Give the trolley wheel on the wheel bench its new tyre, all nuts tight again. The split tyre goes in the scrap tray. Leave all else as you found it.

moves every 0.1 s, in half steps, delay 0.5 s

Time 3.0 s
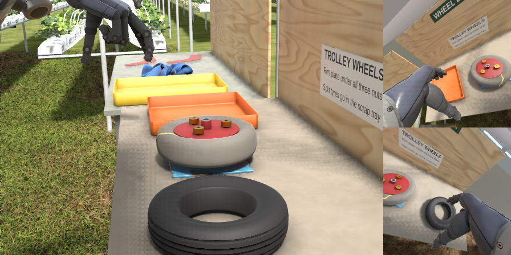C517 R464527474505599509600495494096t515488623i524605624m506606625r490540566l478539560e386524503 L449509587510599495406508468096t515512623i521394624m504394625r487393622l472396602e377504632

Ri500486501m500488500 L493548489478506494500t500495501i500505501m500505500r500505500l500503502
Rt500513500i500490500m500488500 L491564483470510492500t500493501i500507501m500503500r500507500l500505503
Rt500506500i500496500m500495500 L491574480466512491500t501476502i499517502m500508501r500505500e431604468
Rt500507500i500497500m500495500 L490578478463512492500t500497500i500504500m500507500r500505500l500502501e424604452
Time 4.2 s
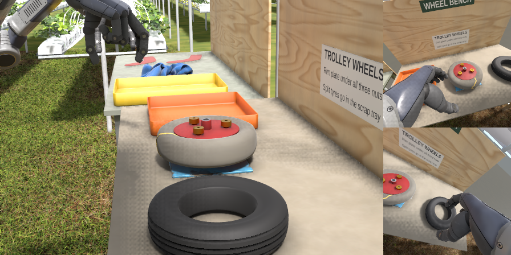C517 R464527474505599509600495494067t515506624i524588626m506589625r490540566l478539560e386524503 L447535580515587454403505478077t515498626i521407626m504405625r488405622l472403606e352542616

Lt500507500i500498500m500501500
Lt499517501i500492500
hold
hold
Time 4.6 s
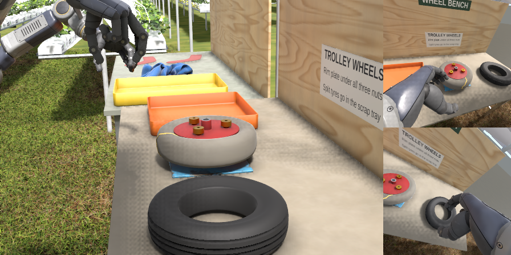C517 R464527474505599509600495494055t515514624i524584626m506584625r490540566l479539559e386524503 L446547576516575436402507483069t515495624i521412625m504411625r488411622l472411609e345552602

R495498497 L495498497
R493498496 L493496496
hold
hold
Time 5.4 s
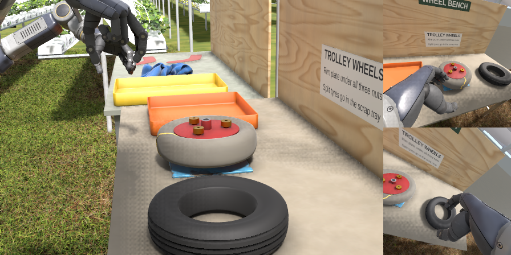C517 R464526474505599509600495494063t515508624i524586626m506587625r490540566l479539560e386524503 L446549575516573434402507483063t515492624i521414625m504414625r488413622l472411609e344553600

R505482487498502492500e509506485
R511472481497502489500e513510475
R516466477497500486500e517510468
R518460474496500484500e519510465
R519454472492500482500e521514457
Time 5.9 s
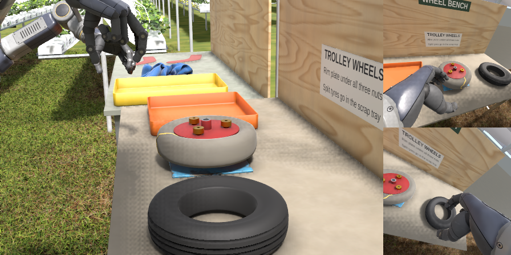C517 R464526474505599509600495494063t515508624i524586626m506587625r490540566l479539560e386524503 L446549575516573434402507483064t515492624i521414625m504414625r488413622l472411609e344553600

R519450472491500480500e521514449
R516450472491498480500e520516442
R514452476489496479500e518518434
R512456479488494481500e516518430
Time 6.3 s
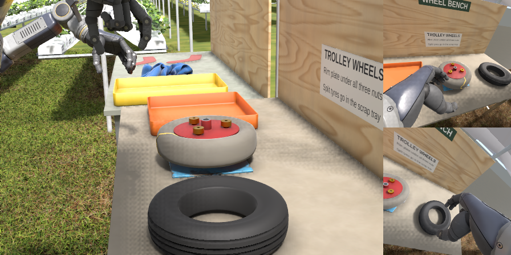C517 R468520470514599506599486494063t515508624i524586626m506587625r490540566l479539560e389525498 L446549575516573434402507483064t515492624i521414625m504414625r488413622l472411609e344553600

R509464485489492484500e512518426
R507476488488490486500e506520420
R504490493487490490500e499520416
R500508496489488496500e494520413
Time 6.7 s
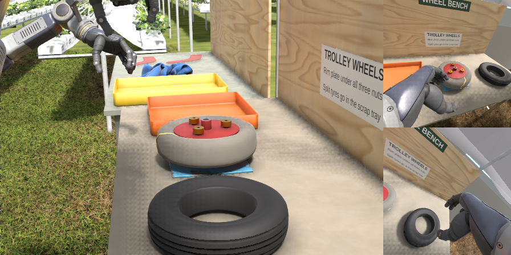C517 R472510464526596500596474496063t515508624i524586626m506587625r490540566l479539560e393528488 L446549575516573434402507483064t515492624i521414625m504414625r488413622l472411609e344553600

R499530495493486500500e484522409
R496554491500486507500e473524408
R490570485509488512500e464524411
R485582482517490515500e456526418
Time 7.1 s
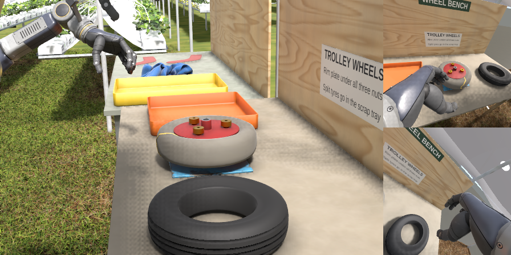C517 R476502461539592491592461506063t515508624i524586626m506587625r490540566l479539560e396532471 L446549575516573434402507483064t515492624i521414625m504414625r488413622l472411609e344553600

R479588481526494518500e449526425
R472586476534498520500e445524435
R468580476541502522500e441522446
R467572478544506519500e440522455
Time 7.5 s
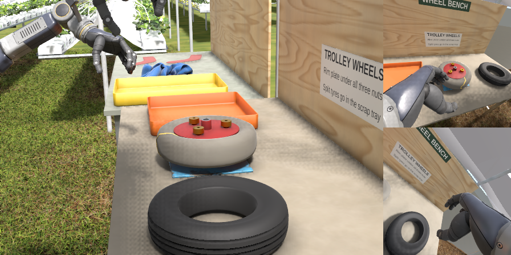C517 R475511460537592492592464516064t515508624i524586626m506587625r490540566l479539560e392536452 L446549575516573434402507483064t515492624i521414625m504414625r488413622l472411609e344553600

R465562481544508519500e443520464 L498500499
R465552484543510518500e446518473
R468542488540510515500e449514479
R471534490537510513500e455514485
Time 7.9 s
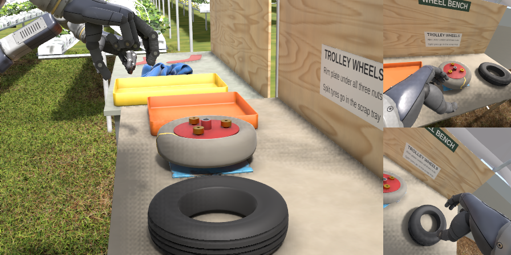C517 R470530456524596513596474512064t515508624i524586626m506587625r490540566l479539560e381542435 L446549575516573434402507483064t515492624i521414625m504414625r488413622l472411609e344553600

R475526492533510510500e462510489
R479518492529508510500e470508492
R482514494524506507500e478506494
R488508497518504506500e483504497
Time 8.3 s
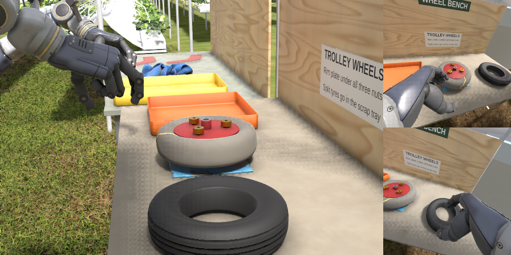C517 R463543453513589543599486499064t515508624i524586626m506587625r490540566l479539560e368547428 L446549575516573434402507483064t515492624i521414625m504414625r488413622l472411609e344553600

R492504498510504503500e489502498
R494502499503502502500
hold
hold
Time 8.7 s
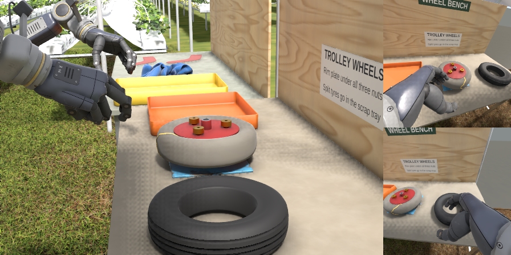C517 R458548453511579561599494490064t515508624i524586626m506587625r490540566l479539560e359549425 L446549575516573434402507483064t515492624i521414625m504414625r488413622l472411609e344553600

hold
hold
hold
R499498502
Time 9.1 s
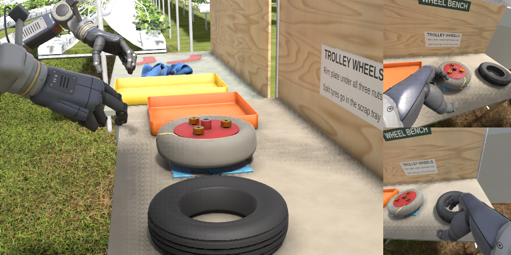C517 R457549452510573567599498487064t515508624i524586626m506587625r490540566l479539560e356550425 L446549575516573434402507483064t515492624i521414625m504414625r488413622l472411609e344553600

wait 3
B503501501
B509505504
B518511508
L504502505499500502500 B528516513
B536520516
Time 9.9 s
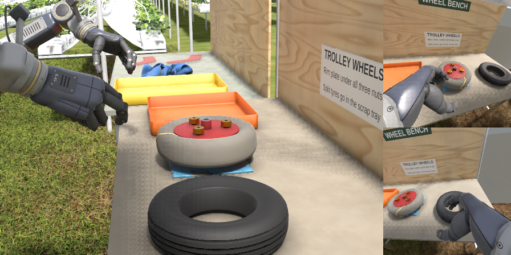C517 R457549453510573567599498487064t515508624i524586626m506587625r490540566l479539560e357550425 L446549575516573434402507483064t515492624i521414625m504414625r488413622l472411609e344553600

B543524519
B548528521
B552530524
B553531525
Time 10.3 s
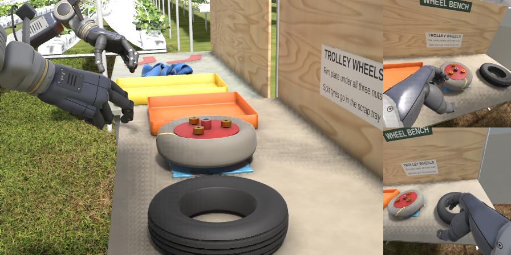C517 R460549455510573568599497488064t515508624i524586626m506587625r490540566l479539560e362550427 L448548577517573434402507482064t515492624i521414625m504414625r488413622l472411609e347553602

B554532525
B554532525
B553530524
B549527522
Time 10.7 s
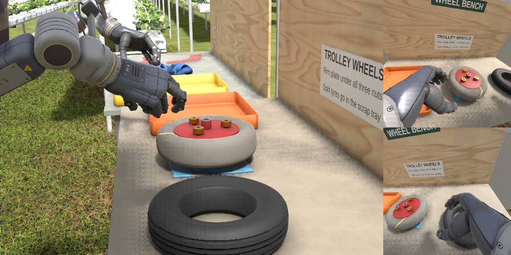C517 R484549472506573568600498494064t515508624i524586626m506587625r490540566l479539560e386550438 L464548593520573435403506477064t515492624i521414625m504414625r488413622l472411609e361553612

B543525519
B537521517
B530517514
B521512510
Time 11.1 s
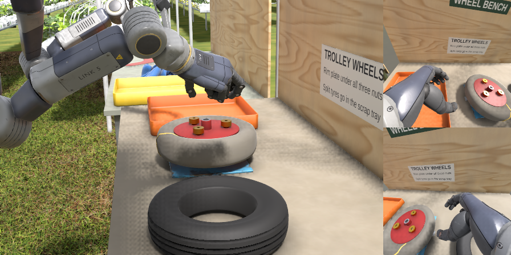C517 R508549493501573568600498501064t515508624i524586626m506587625r490540566l479539560e417550454 L481548613525573436405506470064t515492624i521414625m504414625r488413622l472411609e379553626

B512507505
hold
hold
hold
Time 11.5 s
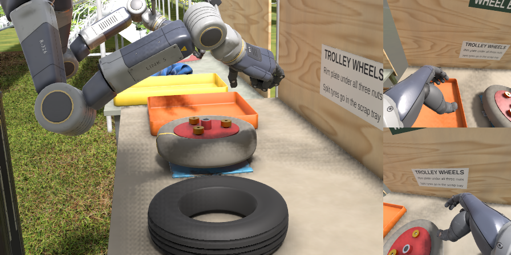C517 R533549517496574568600498508064t515508624i524586626m506587625r490540566l479539560e440550469 L497549635529573438407506463064t515492624i521414625m504414625r488413622l472411609e392553638

hold
hold
hold
hold
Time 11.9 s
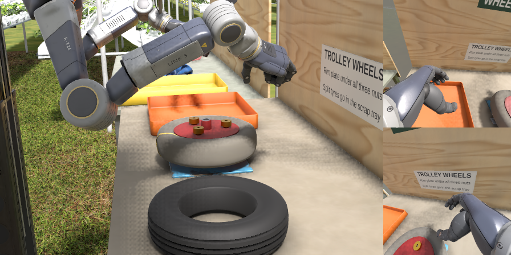C517 R540549524495574568599498510064t515508624i524586626m506587625r490540566l479539560e448550474 L501549641530573439408506462064t515492624i521414625m504414625r488413622l472411609e396553642

L497498498
hold
hold
R491504511492506502500t500506500i500496500m500495500
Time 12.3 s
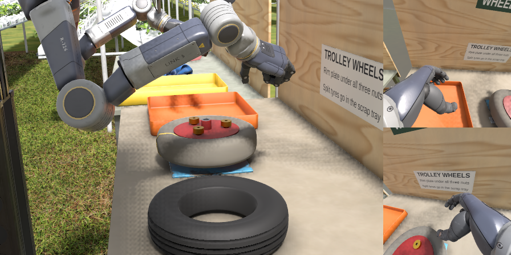C517 R539549523495573568600498510064t515508624i524586626m506587625r490540566l479539560e448550474 L501548640530573439408506462064t515492624i521414625m504414625r488413622l472411609e396553643

R481510524484512504500
R469514540474518505500m500495500
R461520549464526506500t500504500i500495500m500495500
R456528558458530508500t500503500m500495500
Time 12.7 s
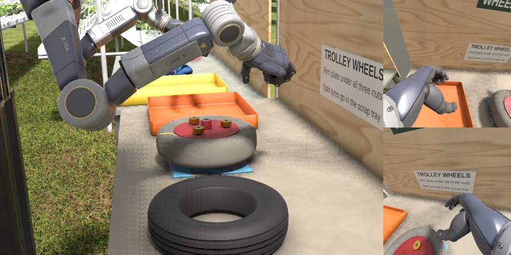C517 R539549524495573568600498510064t515508624i524586626m506587625r490540566l479539560e448550474 L501549641530573439408506462064t515492624i521414625m504414625r488413622l472411609e396553643

R455534560455532508500i500496500
R455546560453532509500t501514498i500493499m500493498r500500499l500500499
R458554559455532508500t500501500i500499500m501500500r500500499
R464556553461530507500m500501500r501500500e551484547
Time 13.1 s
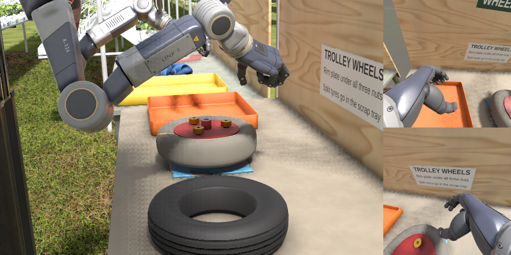C517 R536552528498581559600501501054t515513624i524583626m506582625r490540566l479539560e447551476 L501549640530573439408506462064t515492624i521414625m504414625r488413622l472411609e396553643

R469550544465526505500i500502500m500503501r500500501
R475536530475518504500
R483522518484510504500l500500501
R490512508492506502500
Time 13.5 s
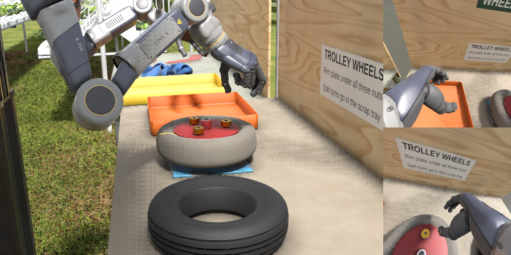C517 R528559539502594534598505480047t515516624i524578626m506577625r490540566l479539560e452552483 L501549641530573439408506462064t515492624i521414625m504414625r488413622l472411609e396553643

hold
hold
hold
hold
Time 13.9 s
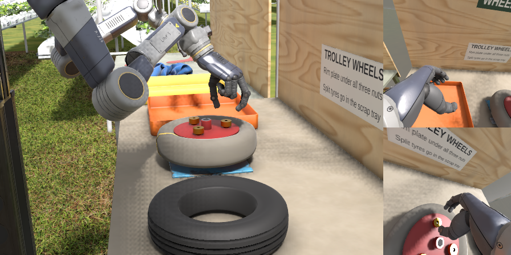C517 R520571549501600504591500458045t515517624i524577625m506577625r490540566l479539559e461549493 L501549641530573439408506462064t515492624i521414625m504414625r488413622l472411609e396553643

R499512497502498501500
R499526495
R499534495
R498536496
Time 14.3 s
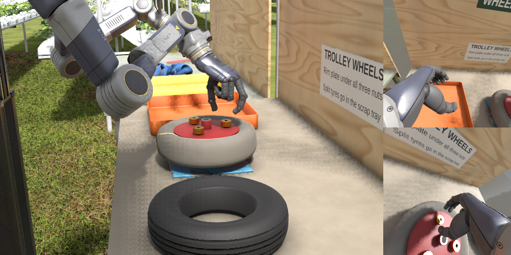C517 R519573551501600500590499456046t515516624i524577625m506577625r490540567l478539560e463548496 L501549641530573439408506462064t515492624i521414625m504414625r488413622l472411609e396553643

R499528497500500500500
R499518497t500505500i500496500m500496500
Rt500512500i500488500m500488500
Rt500512500m500488500
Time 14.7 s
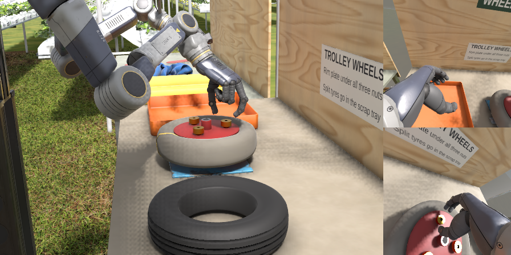C517 R519575550500600500590500457046t515516624i524577625m506577625r490540567l478539560e461549495 L501549641530573439408506462064t515492624i521414625m504414625r488413622l472411609e396553643

Rt500511500i500489500m500489500
Rt500506498i500499499m500498498r500500499l501500499
Rt501516495i499496498m500496497r500500497l501500497
Rt503526490i498491496m500491495
